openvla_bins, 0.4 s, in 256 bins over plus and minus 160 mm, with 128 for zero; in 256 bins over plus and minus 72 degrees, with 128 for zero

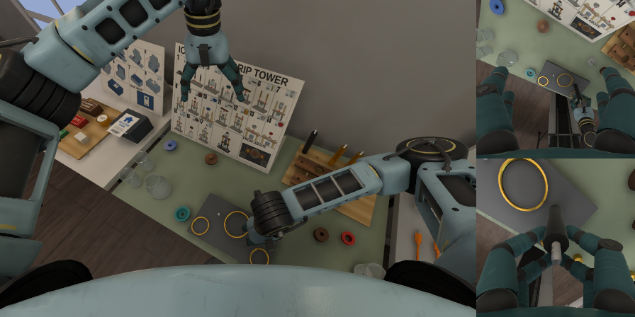R 66 222 545, 1 53 85, 98 -16 9, 18, tips 18 -17 130, 19 17 131, -19 5 126, -19 -5 126. L -60 -160 444, 0 53 85, 100 0 0, 112, tips 19 66 131, 19 -66 131, -19 -66 131, -19 66 131. Base. Head 0 58. Camera 1455, 0 -53 -85

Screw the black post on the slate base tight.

117 122 131 129 176 205 6 128 128 128 128 128 128 128 128 128 128 128 128 128 128 128 128 128 128 255 128 128 128 128 128 128 128 128 128 128 128 128 128 128 128 128 128
